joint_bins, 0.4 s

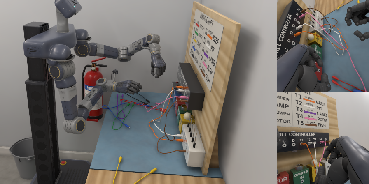R joints 23 16 -82 111 102 86 -73, 484 -67 193, 93 2 -37, 29 -67 69, 12, tips 17 28 106, 18 65 108, 6 44 74, -10 40 66, -22 39 59. L joints 22 81 -53 71 82 -89 -24, 563 63 229, -1 3 -100, -39 92 3, 10, tips 18 -29 106, 18 -64 108, 7 -44 74, -10 -40 66, -22 -39 60. Torso joints 559. Base. Camera 467 -1397 786, 0 91 -41, 100 3 7

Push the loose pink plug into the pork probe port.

116 133 134 125 130 134 127 30 128 128 128 128 128 128 128 128 128 128 128 128 128 128 128 132 126 129 129 129 127 125 24 128 128 128 128 128 128 128 128 128 128 128 128 128 128 128 128 128 97 128
